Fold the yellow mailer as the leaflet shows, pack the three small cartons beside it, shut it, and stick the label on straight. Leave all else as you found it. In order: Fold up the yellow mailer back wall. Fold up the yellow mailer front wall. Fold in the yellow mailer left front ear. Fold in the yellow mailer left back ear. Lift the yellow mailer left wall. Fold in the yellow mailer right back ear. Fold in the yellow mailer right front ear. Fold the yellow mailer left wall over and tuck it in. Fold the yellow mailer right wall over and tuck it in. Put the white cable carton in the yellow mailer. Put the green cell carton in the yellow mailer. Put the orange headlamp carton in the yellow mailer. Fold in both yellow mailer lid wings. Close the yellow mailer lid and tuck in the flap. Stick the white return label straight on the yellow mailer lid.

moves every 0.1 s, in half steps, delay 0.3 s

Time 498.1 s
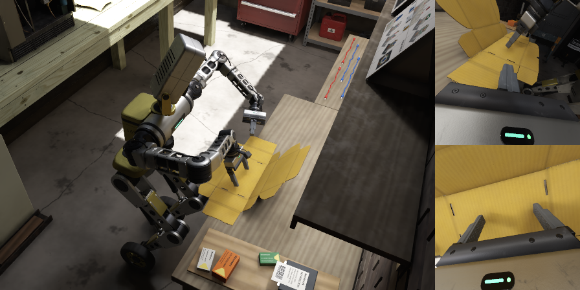C544 R540835545526596487455500411103e493766490 L549827607486516402401500515000e509780699

R500520500503500506500 L463584476472500504500
R501524498 L461554436485502503500
R500520500 L452520407
L450504396e529538478
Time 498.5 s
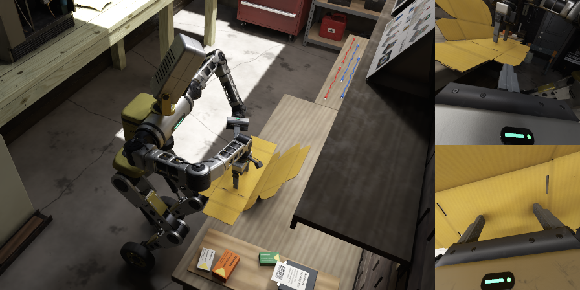C544 R540837544504600498455500411103e493772488 L535842608490495401401499510000e513788697

R498520499 L457492412503500499500e522526483
L473468454508500498500
L491452488517500498500
L504448498524500498500
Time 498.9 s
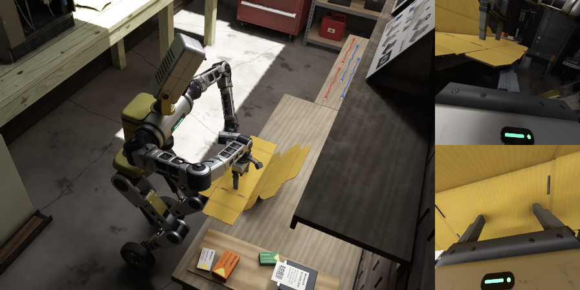C544 R540838544505600498455500411104e494772489 L525843588489493401401500511000e519797693

L513450494527502497500
L520454489530502497500
L526462487530502497500
L529470487525500496500
